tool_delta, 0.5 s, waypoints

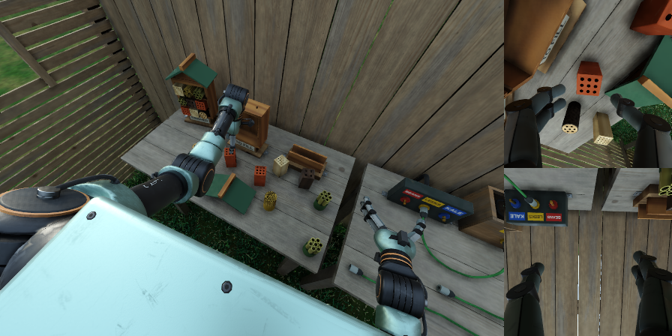R 412 542 207, 45 27 85, -89 7 45, 126, tips 0 -75 146, 12 74 147, -12 74 147. L -93 632 561, -17 98 -1, 11 1 -99, 66, tips 0 42 146, 12 -41 147, -12 -41 147. Base. Camera 784, 0 83 56, 100 0 0

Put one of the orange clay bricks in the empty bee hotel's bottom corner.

R501501506500500500500i500500500m500500500 L502496503500500500500t500500500i500500500m500500500 B499500500
